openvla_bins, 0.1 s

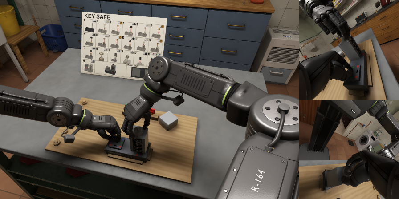R -34 93 623, 0 72 69, -85 37 -38, 31, tips 13 17 104, 20 61 105, 6 62 105, -8 34 55, -18 32 50. L -116 139 697, 31 75 58, -93 38 0, 0, tips 12 -40 101, 14 -47 105, 5 -37 58, -8 -34 51, -18 -34 46. Base. Camera 638, -1 -73 -69

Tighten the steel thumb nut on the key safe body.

128 128 128 128 130 130 79 128 130 128 128 126 128 128 126 128 128 128 128 128 128 128 128 128 128 128 128 128 0 128 128 128 128 128 128 128 128 128 128 128 128 128 128 128 128 128 128
